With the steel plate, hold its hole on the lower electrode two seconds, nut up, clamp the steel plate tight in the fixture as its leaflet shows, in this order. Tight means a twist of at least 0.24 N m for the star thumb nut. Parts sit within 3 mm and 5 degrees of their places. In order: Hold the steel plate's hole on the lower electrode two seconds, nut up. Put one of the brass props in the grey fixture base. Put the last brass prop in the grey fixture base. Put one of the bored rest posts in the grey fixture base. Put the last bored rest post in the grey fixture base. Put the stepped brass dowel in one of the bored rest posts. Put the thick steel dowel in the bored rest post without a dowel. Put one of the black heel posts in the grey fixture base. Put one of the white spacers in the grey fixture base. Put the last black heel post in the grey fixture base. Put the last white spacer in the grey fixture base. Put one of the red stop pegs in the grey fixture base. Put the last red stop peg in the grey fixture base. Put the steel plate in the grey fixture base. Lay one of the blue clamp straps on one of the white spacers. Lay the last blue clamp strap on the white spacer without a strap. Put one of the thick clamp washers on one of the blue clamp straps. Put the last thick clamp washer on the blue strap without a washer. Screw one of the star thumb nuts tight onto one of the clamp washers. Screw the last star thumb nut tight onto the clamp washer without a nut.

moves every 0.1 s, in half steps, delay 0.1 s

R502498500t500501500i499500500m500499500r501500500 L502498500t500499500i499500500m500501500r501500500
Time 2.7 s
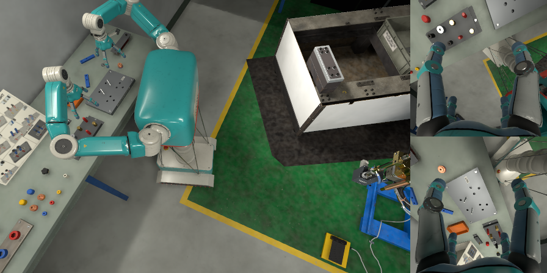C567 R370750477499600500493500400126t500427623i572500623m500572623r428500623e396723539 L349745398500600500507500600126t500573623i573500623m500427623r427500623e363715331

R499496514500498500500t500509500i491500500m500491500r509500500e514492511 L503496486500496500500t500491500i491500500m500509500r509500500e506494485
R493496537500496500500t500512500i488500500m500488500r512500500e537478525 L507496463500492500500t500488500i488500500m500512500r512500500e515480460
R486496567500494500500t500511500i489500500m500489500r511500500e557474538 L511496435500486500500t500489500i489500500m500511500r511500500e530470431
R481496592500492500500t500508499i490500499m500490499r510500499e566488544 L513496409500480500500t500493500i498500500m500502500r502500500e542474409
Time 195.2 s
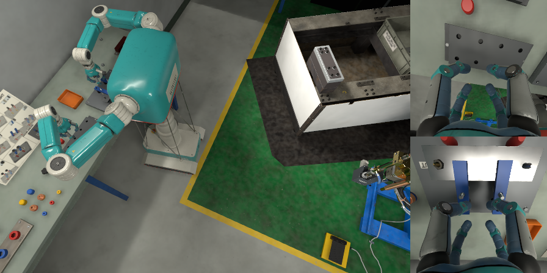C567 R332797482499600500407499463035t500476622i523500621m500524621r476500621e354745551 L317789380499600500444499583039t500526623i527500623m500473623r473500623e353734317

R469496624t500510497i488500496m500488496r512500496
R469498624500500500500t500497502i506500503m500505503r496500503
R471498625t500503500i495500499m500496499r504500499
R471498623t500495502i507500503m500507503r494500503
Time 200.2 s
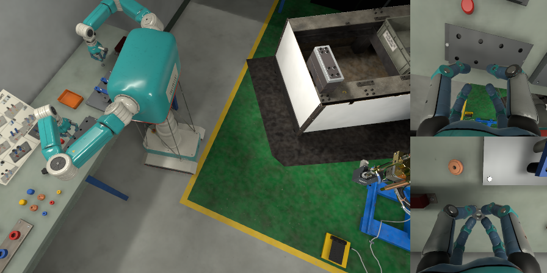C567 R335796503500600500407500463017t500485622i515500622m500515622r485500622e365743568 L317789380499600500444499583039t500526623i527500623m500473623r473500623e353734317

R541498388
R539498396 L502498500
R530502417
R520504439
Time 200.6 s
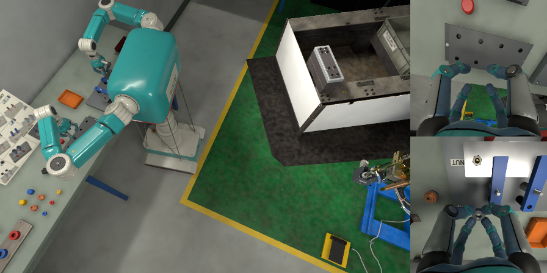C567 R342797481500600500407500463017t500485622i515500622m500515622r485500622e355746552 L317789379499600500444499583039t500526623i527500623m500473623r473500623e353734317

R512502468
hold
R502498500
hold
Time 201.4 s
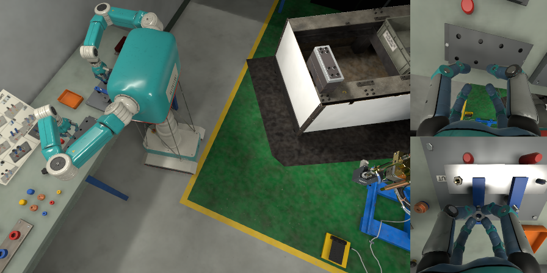C567 R344798477500600500407500464017t500485622i515500622m500515622r485500622e353747548 L317789380499600500444499583039t500526623i527500623m500473623r473500623e353734317

R504502499
R504504499
R502506500
R500506500
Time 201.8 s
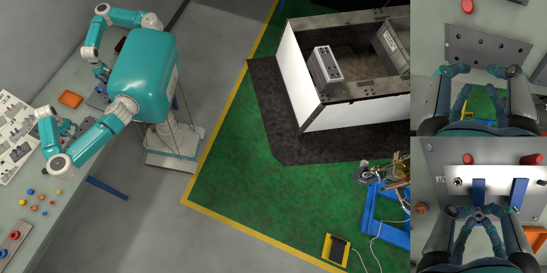C567 R344799476500600500407500463017t500485622i515500622m500515622r485500622e353748548 L317789380499600500444499583039t500526623i527500623m500473623r473500623e353734317

R500506500
R502506500
R502506500i490501496r510501495
R502506500i490501496r510501495
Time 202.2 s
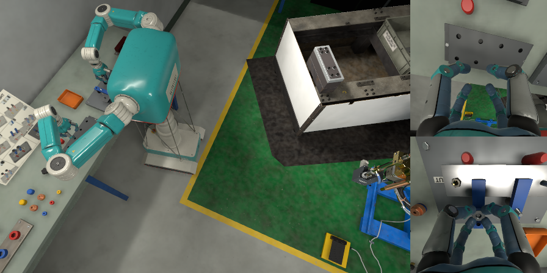C567 R344801476500600500407500464017t500485622i515500622m500515622r485500622e354749548 L317789380499600500444499583039t500526623i527500623m500473623r473500623e353734317

R502506500i490501496r510501495
R502506499i490501495r510501495
R500504498i490501495r509501495
R502498500i491501495r509501495
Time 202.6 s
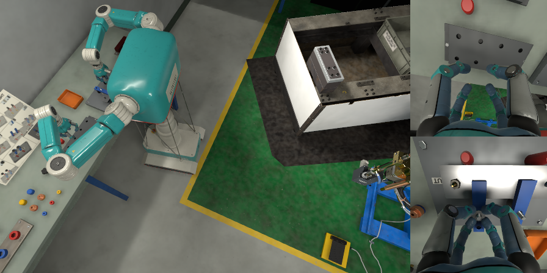C567 R344803476500600500407500463017t500485622i515500622m500515622r485500622e354750548 L317789380499600500444499583039t500526623i527500623m500473623r473500623e353734317

Ri491501495r510501495
Ri490501495r510501495
Ri490501496r510501496
Ri490501496r510501496
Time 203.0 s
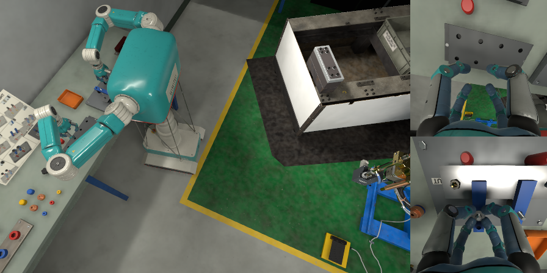C567 R344803476500600500407500463017t500485622i515500622m500515622r485500622e354750548 L317789380499600500444499583039t500526623i527500623m500473623r473500623e353734317

Ri490501496r510501496
R500498500t500505498i492501497m500492497r508501497
Rt500502499i497500499m500497499r503500499
Rt500499500i501500500m500501500r499500500
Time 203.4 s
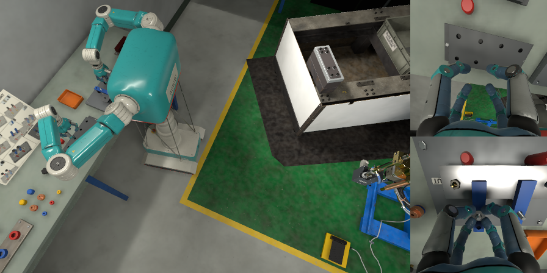C567 R344803477500600500407500463017t500485622i515500622m500515622r485500622e354750548 L317789380499600500444499583039t500526623i527500623m500473623r473500623e353734317

Rt500498500i502500500m500502500r498500500
Rt500497500i503500500m500503500r497500500
Rt500496500i504500500m500504500r496500500
Rt500488500i513500500m500513500r487500500
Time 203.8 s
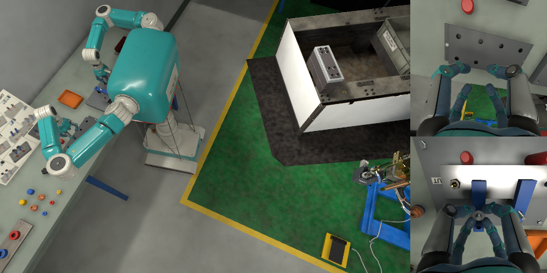C567 R344803477500600500407500464022t500482622i517500622m500517622r483500622e354750548 L317789380499600500444499583039t500526623i527500623m500473623r473500623e353734317

Rt500488501i515500501m500515501r484500501
Rt500492501i515500501m500516501r484500501
Ri507500501m500507501r494500501
Ri501500500m500500501r500500501
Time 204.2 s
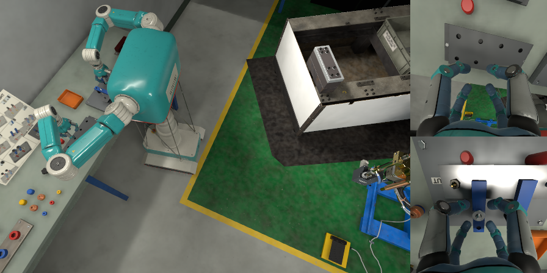C567 R344803477500600500407500464049t500470623i532500623m500533623r467500623e354750548 L317789380499600500444499583039t500526623i527500623m500473623r473500623e353734317

R502494499i498500500r503500500
Ri497500500m500497500
R500492500
R500490500t500504500i497500500m500496500r503500500
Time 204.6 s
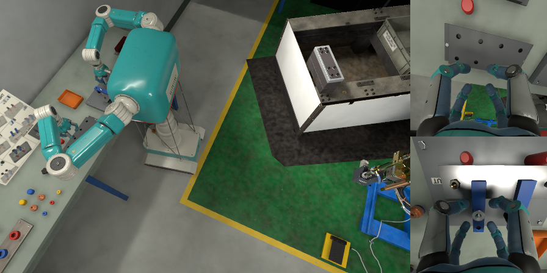C567 R344803476500600500407500464047t500470624i530500623m500530623r470500623e354750548 L317789380499600500444499583039t500526623i527500623m500473623r473500623e353734317

R500476502t500506500i495500500m500495500r505500500
R498462510i495500500m500495500
R482462541i496500500m500496500r505500500
R466470576t500504498i495500498m500494498r505500498
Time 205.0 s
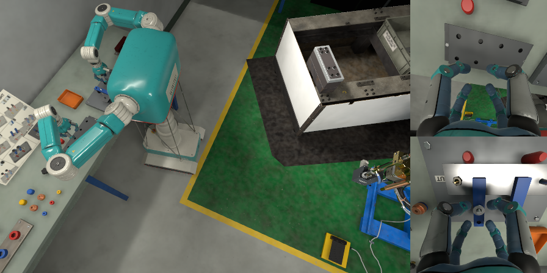C567 R343798478500600500407500463037t500476623i526500623m500526623r474500623e355746552 L317789379499600500444499583039t500526623i527500623m500473623r473500623e353734317

R452482600t500501500i498500500m500499500r502500500
R445492610
R444506614
R447520613t500499500
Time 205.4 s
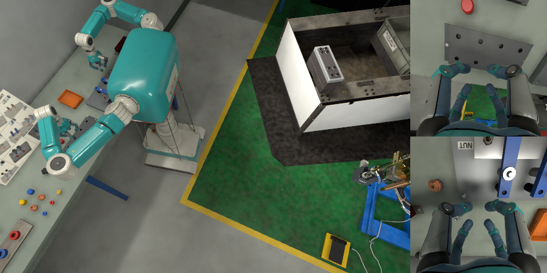C567 R330796504500600499407500464033t500477623i524500623m500524623r476500623e365744568 L317789380499600500444499583039t500526623i527500623m500473623r473500623e353734317

R455546596501502502500
R464572574
R479576544
R491564521
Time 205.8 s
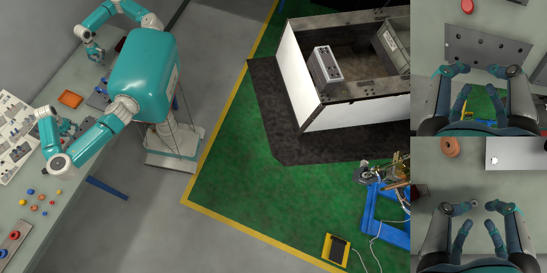C567 R322810521500600500407500464034t500476623i523500623m500524623r476500623e372750574 L317789380499600500444499583039t500526623i527500623m500473623r473500623e353734317

R499536506
hold
hold
hold
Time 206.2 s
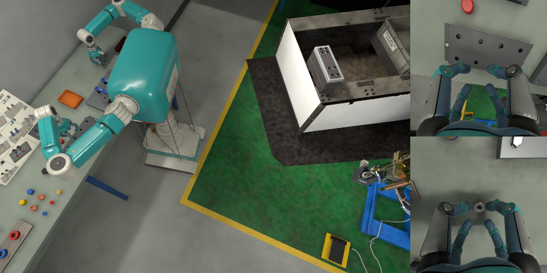C567 R322815522499600500407500464034t500476623i523500623m500524623r476500623e372752574 L317789380499600500444499583039t500526623i527500623m500473623r473500623e353734317

R503504497
R506514493
R505518495
R502514499
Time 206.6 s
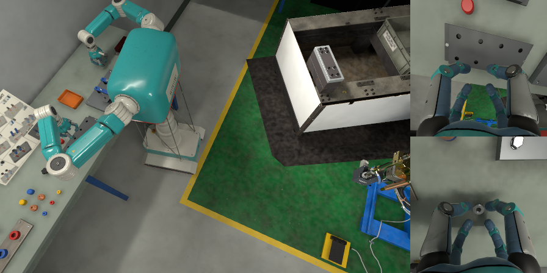C567 R322817521500600500407500464034t500476623i523500623m500524623r476500623e372754573 L317789380499600500444499583039t500526623i527500623m500473623r473500623e353734317

R500510500
R502506500t500504500i496500500m500496500r504500500
R502502500t500511500i489500500m500489500r511500500
R502500500t500504498i495500498m500494498r505500498e498494500
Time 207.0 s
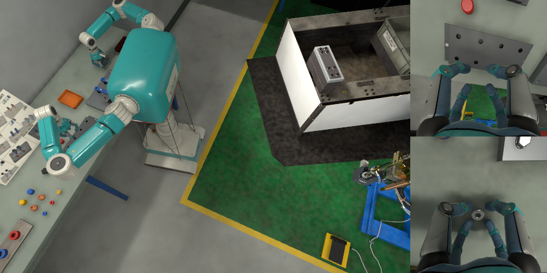C567 R322820521499600500407499464027t500480623i520500623m500521623r480500623e372755573 L317789380499600500444499583039t500526623i527500623m500473623r473500623e353734317

Rt500507497i489500496m500489496r511500496
R502500500t500508496i488500494m500487494r512500494
Rm500489496r511500496
Ri490500496
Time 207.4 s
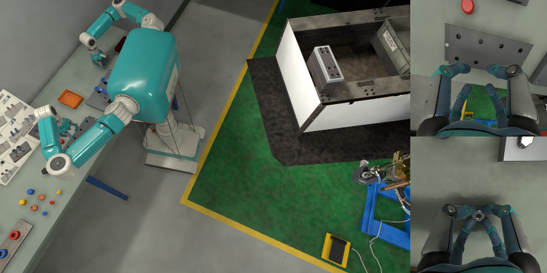C567 R322820521499600500407500464017t500485622i515500622m500515622r485500622e372754573 L317789380499600500444499583039t500526623i527500623m500473623r473500623e353734317

hold
hold
R500478498
R501454494
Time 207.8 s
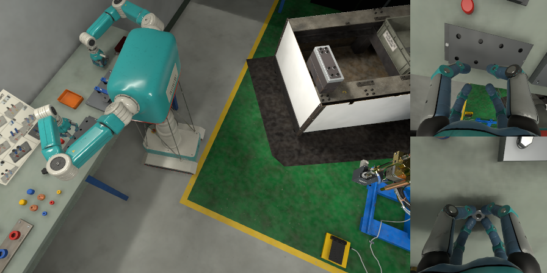C567 R322819521500600500407500464017t500485622i515500622m500515622r485500622e372754573 L317789380499600500444499583039t500526623i527500623m500473623r473500623e353734317

R504426482
R510412465
R517416434
R524430407
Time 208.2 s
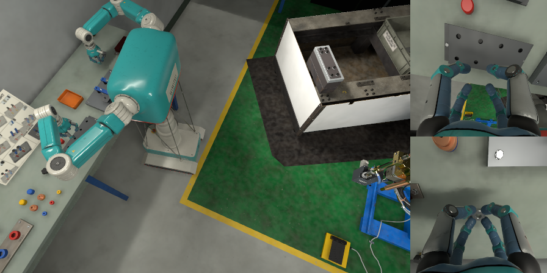C567 R324802513499600500407499464017t500485622i515500622m500515622r485500622e368747571 L317789380499600500444499583039t500526623i527500623m500473623r473500623e353734317

R527454391
R530472382500498498500
R530486380e446496413
R529494377
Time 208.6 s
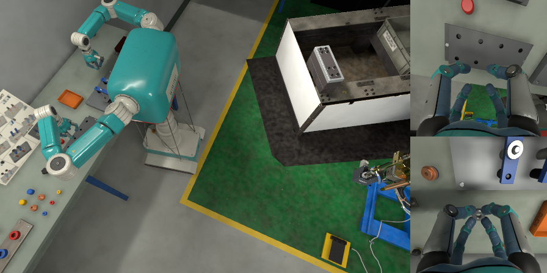C567 R329796491500600500407500463017t500485622i515500622m500515622r485500622e356745554 L317789380499600500444499583039t500526623i527500623m500473623r473500623e353734317

R529498384
R527500393
R522502415
R517504438
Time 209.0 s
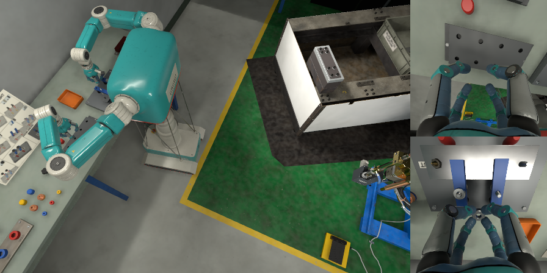C567 R335796466500600501407500464017t500485622i515500622m500515622r485500622e349746535 L317789380499600500444499583039t500526623i527500623m500473623r473500623e353734317

R510504467
hold
hold
hold
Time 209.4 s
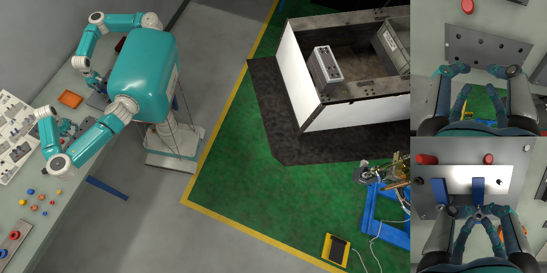C567 R336798460500600500407500464017t500485622i515500622m500515622r485500622e348747531 L317789380499600500444499583039t500526623i527500623m500473623r473500623e353734317

hold
R502500500
R502504500
R502506500
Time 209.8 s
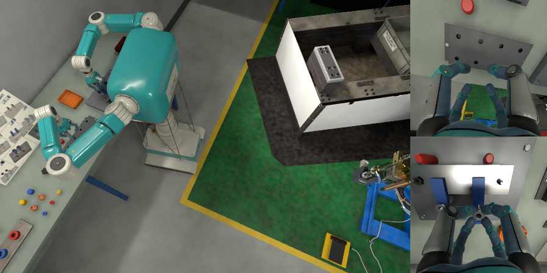C567 R336798460500600500407500464017t500485622i515500622m500515622r485500622e348747531 L317789380499600500444499583039t500526623i527500623m500473623r473500623e353734317

R502506500
R502506500
R502506500
R502506500
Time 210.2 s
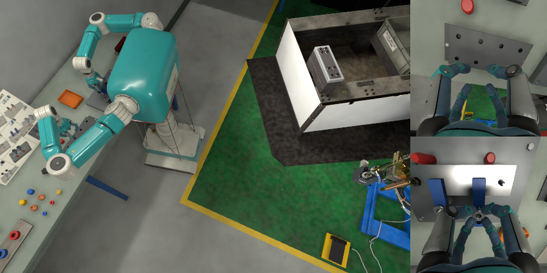C567 R337801460500600500407500464017t500485622i515500622m500515622r485500622e348748531 L317789380499600500444499583039t500526623i527500623m500473623r473500623e353734317

R500506500
R500506500
R502504500
R502504499
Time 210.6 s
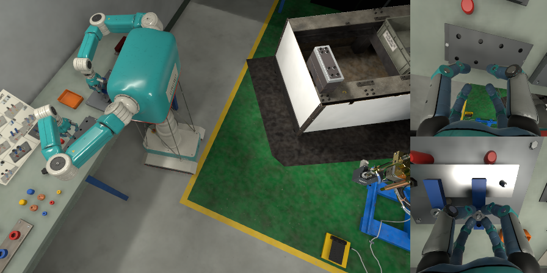C567 R336803460500600500407500464017t500485622i515500622m500515622r485500622e349750531 L317789380499600500444499583039t500526623i527500623m500473623r473500623e353734317

R502506499
Ri490501496m500489495r511501495
R502498500
hold
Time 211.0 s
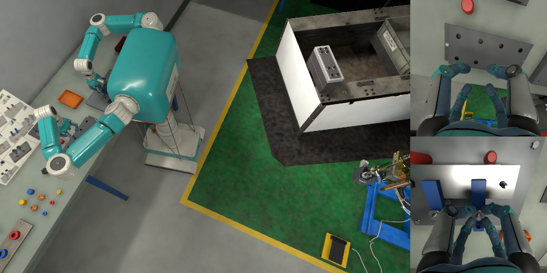C567 R336803460500600500407500464017t500485622i515500622m500515622r485500622e349750531 L317789380499600500444499583039t500526623i527500623m500473623r473500623e353734317

hold
hold
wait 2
Rt500504498i494501497m500493497r507501497 L486498482500484500500t500504500i503500500m500496500r497500500
Rt500501499i498500499m500498499r502500499 L465498463500464500500
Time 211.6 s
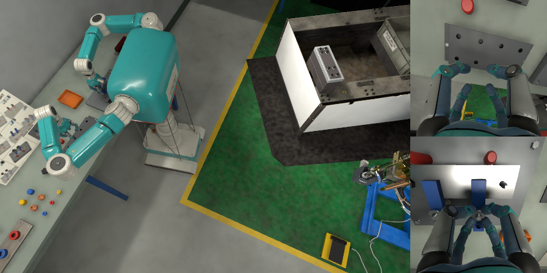C567 R337803460500600500407500464017t500485622i515500622m500515622r485500622e349750531 L316789378499600500441499580041t500527623i527500623m500473623r473500623e354734317

R502496500t500499500i501500500m500501500r499500500 L446496442500444500500i503500500m500497500r497500500
Rt500498500i502500500m500503500r498500500 L431496426500428500500
R500494500t500497500i503500500m500504500r497500500 L420498413500416500500
R500490500t500500499i500500499m500500499r500500499 L413498406500410500500
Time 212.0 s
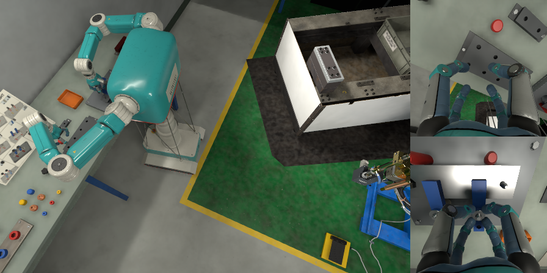C567 R337803460500600500407500464022t500482622i517500622m500517622r482500622e349750531 L301789363499600500408499539047t500530623i530500623m500470623r470500623e356733315

R500476500t500494500i507500500m500506500r494500500 L413496406500410500500
R501460504t500493501i508500501m500508501r492500501 L411496405500408500500
R505442524500498500500t500493501i508500501 L414502410500408500500
R509434547500494500500t500496501m500505501r495500501 L423512418498410500500
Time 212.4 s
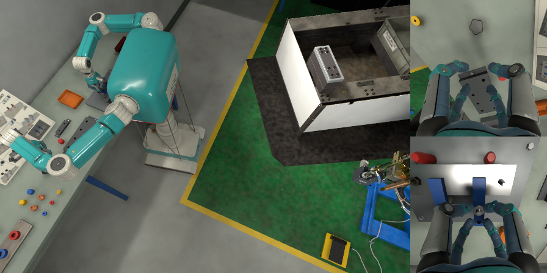C567 R337795462500600500407500463035t500476623i524500623m500524623r476500623e349746533 L282790342500600501404500470047t500530623i530500623m500470623r470500623e350736319

R516448582500492500500 L454552452498412500500
R520470607500492500500 L485590486500418500500
R522486618500494500500t500499500i501500500m500501500 L500588502500434500500
R521494622500492500500 L503566503500450500500
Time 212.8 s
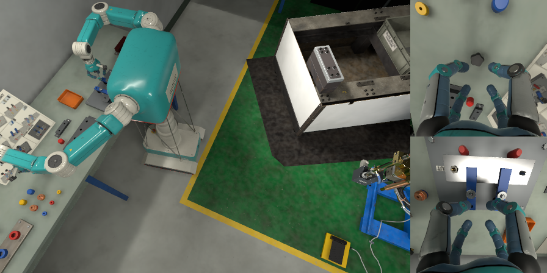C567 R340788484499600500409499458039t500474623i526500623m500526623r474500623e356742554 L275805335500600501438501421047t500530623i530500623m500470623r470500623e346744322

R521498622500492498500 L503534503500474502500
R521498620500492498500 L502508500500492502500
R522496618500492500500
R522496618502494500500
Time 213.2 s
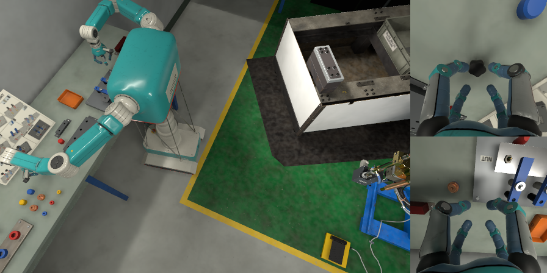C567 R344788508500600499412499453040t500473623i527500623m500527623r474500623e374741577 L275810335499600501448500414047t500530623i530500623m500470623r470500623e346747323

R521496620502494499500 L502496500
R520496618500492498500
R519496613500492500500
R519498605500494500500
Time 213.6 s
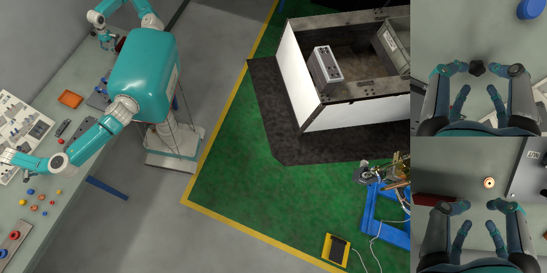C567 R349788537500600500415500447040t500473623i527500623m500527623r474500623e398736591 L275810336499600501448500414047t500530623i530500623m500470623r470500623e346747323

R515498586500494500500e577466522
R510496562e555472513
R507494532502498500500
R502496511
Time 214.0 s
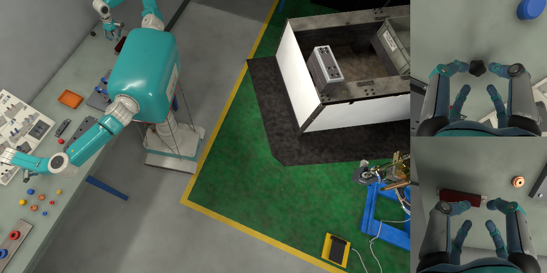C567 R352788551500600500417500445040t500473623i527500623m500527623r474500623e410731594 L275810336499600501448500414047t500530623i530500623m500470623r470500623e346746323

hold
hold
L505510497
L507524496498500500500
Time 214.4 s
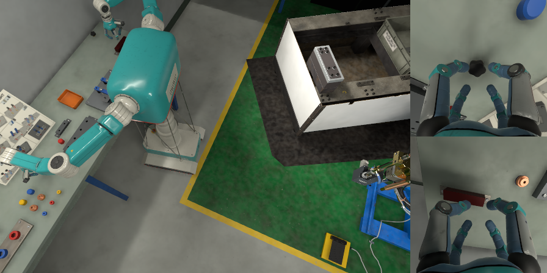C567 R352788551500600500417500445040t500473623i527500623m500527623r474500623e410731594 L276811335499600501448500414047t500530623i530500623m500470623r470500623e346747322

R502498499 L505528497
L500524500500500500500
L500516500
L502510500t500496500i496500500m500505500r505500500
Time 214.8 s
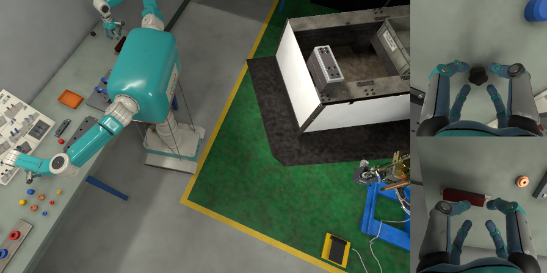C567 R352788551500600500417500445040t500473623i527500623m500527623r474500623e410731594 L276817335500600500448500415047t500530623i530500623m500470623r470500623e346750323

Lt500488500i489500500m500511500r511500500
L502500500t500496499i494500499m500506498r506500498
Lt500498500i498500500m500503500r503500500
Lt500498499i498500499m500503499r503500499
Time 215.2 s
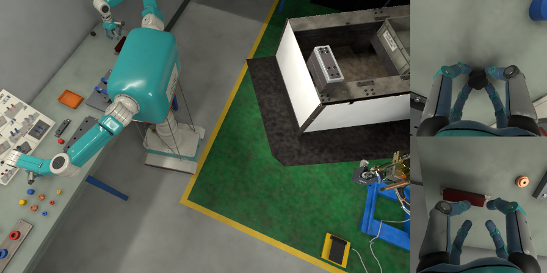C567 R352788551500600500417500445040t500473623i527500623m500527623r474500623e410731594 L276818335500600500448500415035t500524623i524500623m500476623r477500623e346750323

Lt500491497i488500496m500512496r512500496
Lt500486494i480500491m500520491r520500491
Lt500489496i484500493m500517493r516500493
hold
L502492500
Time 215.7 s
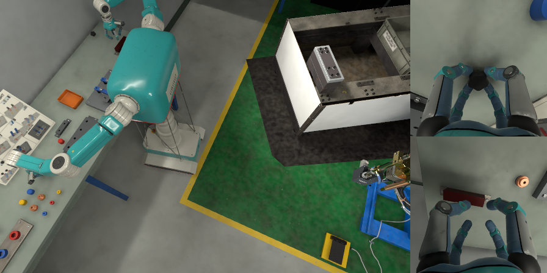C567 R352788551500600500417500445040t500473623i527500623m500527623r474500623e410731594 L276818335500600500448500415030t500522622i522500622m500478623r479500622e346750323

L501474502
L504454507500502500500
L516436528500506500500
L528428554500506500500
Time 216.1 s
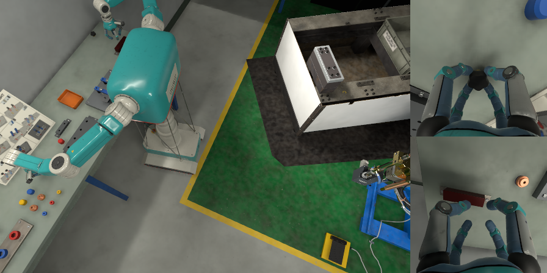C567 R352788551500600500417500445040t500473623i527500623m500527623r474500623e410731594 L277810338500600500446500416030t500522623i522500622m500478623r479500622e347746322

L541434579500506500500
L549446598500508500500
L553460607500510498500t500489495i484500493m500517492r516500493
L556470612500508498500t500487494i482500492m500519491r518500491e490488508
